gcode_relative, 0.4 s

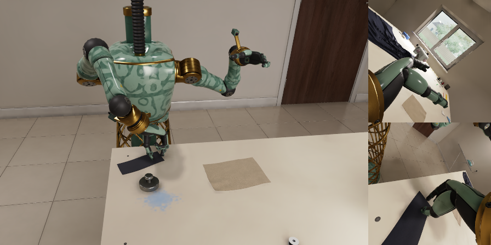R 400 37 12, 13 5 -99, -40 92 0, 10, tips 11 23 104, 13 56 105, 5 36 63. L 286 329 262, 79 -60 12, -60 -80 2, 81, tips 13 10 103, 18 -89 104, 3 -89 105. Camera 1127 -3 505, -87 14 -47, 15 99 2

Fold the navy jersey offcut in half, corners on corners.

T1 G91 G1 X0.6 Y0.6 Z1.4 A0.0 B0.0 C0.0 S4.4
T1 M100 (thumb) -0.7 4.3 0.2
T1 M100 (index) -0.3 -4.4 -0.3
T2 G91 G1 X0.0 Y0.5 Z-0.2
